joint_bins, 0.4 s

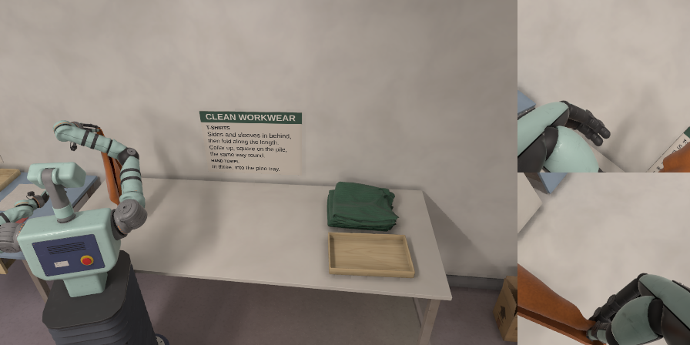R joints 111 25 -44 82 98 -165 66, 525 -60 607, 43 -79 -43, 88 48 1, 0, tips 13 34 105, 18 41 105, 3 41 106. L joints 26 72 -29 122 47 -6 117, 481 167 329, 15 -99 -5, -99 -15 0, 45, tips 13 -10 104, 18 -68 105, 4 -68 105. Torso joints 293. Base. Camera -1296 -610 1449, 83 -9 -55, -15 -99 -6

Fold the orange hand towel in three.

128 128 128 128 128 128 128 0 128 128 128 128 128 128 128 128 128 128 128 128 128 128 128 128 142 128 128 128 128 128 128 128 128 128 128 128 128 128
